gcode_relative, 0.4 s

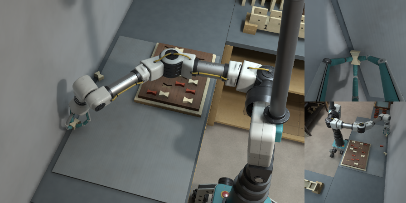R 829 42 848, 31 0 -95, -64 74 -20, 18, tips 0 -15 199, 14 8 199, -13 8 199. Base. Camera 253 930 2259, 15 -61 -78, -96 -27 2

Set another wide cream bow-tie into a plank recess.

G91 G1 X-20.4 Y-45.1 Z32.1 A0.3 B0.6 C-5.6 S2.6
M100 (index) -1.3 -0.1 -0.3
M100 (middle) 1.2 -0.5 -0.8
